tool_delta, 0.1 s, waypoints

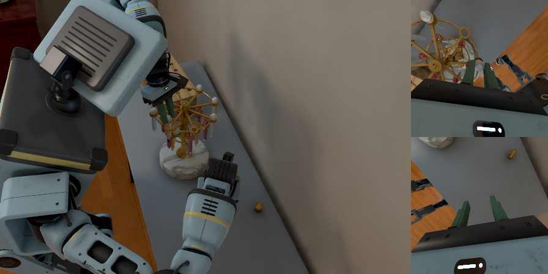R 76 999 659, 1 97 26, 100 1 -7, 45. L -74 899 896, 19 96 -18, -66 -1 -75, 20. Base. Camera 1220, 3 74 67, 100 -5 0

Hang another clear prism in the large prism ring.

R500500500500500499500 L493500524500500500480 B500500500
